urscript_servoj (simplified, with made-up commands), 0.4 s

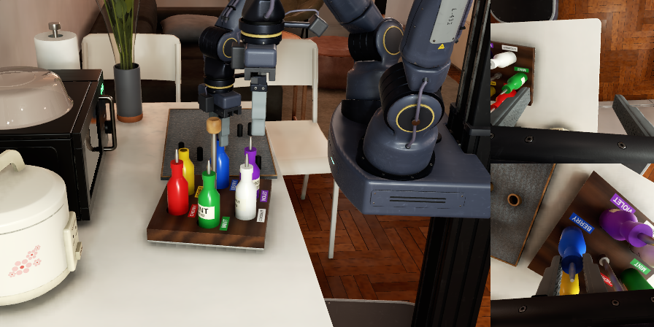R joints -33 49 -5 96 -19 47 6, 439 11 897, 0 0 -100, -61 80 0, 26. L joints 0 -2 -16 99 -20 78 -12, 349 383 1110, 0 0 -100, 0 100 0, 110. Torso joints 529. Base. Camera 348 1308 1474, 2 -90 -44, -100 -3 2
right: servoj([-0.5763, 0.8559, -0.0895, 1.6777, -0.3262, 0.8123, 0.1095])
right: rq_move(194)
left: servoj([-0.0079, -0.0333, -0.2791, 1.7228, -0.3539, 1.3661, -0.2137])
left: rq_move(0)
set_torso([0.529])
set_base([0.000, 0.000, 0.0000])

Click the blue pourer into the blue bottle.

right: servoj([-0.5753, 0.8624, -0.0900, 1.6758, -0.3268, 0.8092, 0.1101])
right: rq_move(162)
left: servoj([-0.0076, -0.0330, -0.2795, 1.7238, -0.3539, 1.3648, -0.2138])
